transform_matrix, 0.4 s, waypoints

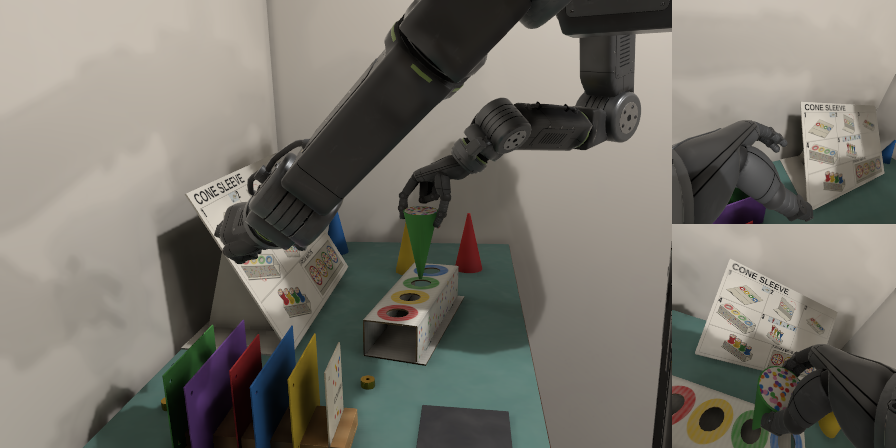R 329 4 184, 18 25 -95, 97 -19 13, 47, tips 13 9 105, 20 70 106, 5 68 105, -8 35 47, -18 35 43. L 428 341 233, 13 -79 -60, -99 -11 -8, 72, tips 12 3 105, 20 -81 106, 5 -82 105, -8 -34 56, -18 -33 50. Base. Camera 45 951 440, 41 -87 -26, -91 -41 -5
right matrix: 0.148 0.972 0.180 0.329 0.950 -0.190 0.247 0.004 0.274 0.135 -0.952 0.184; gripper: 0.047; thumb: 0.013 0.009 0.105; index: 0.020 0.070 0.106; middle: 0.005 0.068 0.105; ring: -0.008 0.035 0.047; little: -0.018 0.035 0.043
left matrix: -0.003 -0.991 0.135 0.428 -0.610 -0.105 -0.786 0.341 0.793 -0.084 -0.604 0.233; gripper: 0.072; thumb: 0.012 0.003 0.105; index: 0.020 -0.081 0.106; middle: 0.005 -0.082 0.105; ring: -0.008 -0.034 0.056; little: -0.018 -0.033 0.050
base: 0.000 0.000 0.000

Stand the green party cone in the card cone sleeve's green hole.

right matrix: 0.148 0.972 0.180 0.329 0.950 -0.190 0.247 0.004 0.275 0.135 -0.952 0.162; gripper: 0.032; thumb: 0.014 0.022 0.104; index: 0.019 0.065 0.105; middle: 0.005 0.062 0.104; ring: -0.008 0.035 0.048; little: -0.018 0.034 0.044
left matrix: -0.003 -0.991 0.135 0.429 -0.610 -0.105 -0.786 0.341 0.793 -0.084 -0.604 0.233; thumb: 0.012 0.003 0.104; middle: 0.005 -0.082 0.106; ring: -0.008 -0.035 0.054
